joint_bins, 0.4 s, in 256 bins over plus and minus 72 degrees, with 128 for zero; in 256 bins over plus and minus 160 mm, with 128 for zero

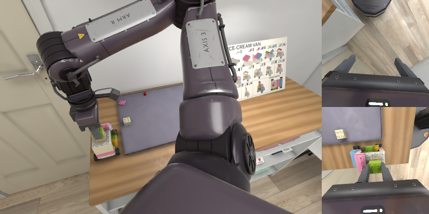R joints -33 133 38 119 -68 28 106, 424 -254 141, 0 0 -100, -70 71 0, 30. L joints 121 21 -115 93 -76 28 159, 504 90 140, 0 0 -100, 0 100 0, 110. Torso joints 630. Base. Head -63 43. Camera 93 -75 546, 33 -65 -69, -89 -45 0

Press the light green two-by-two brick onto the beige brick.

127 128 127 128 129 127 128 0 128 128 128 128 128 128 128 255 128 128 128 128 128 128
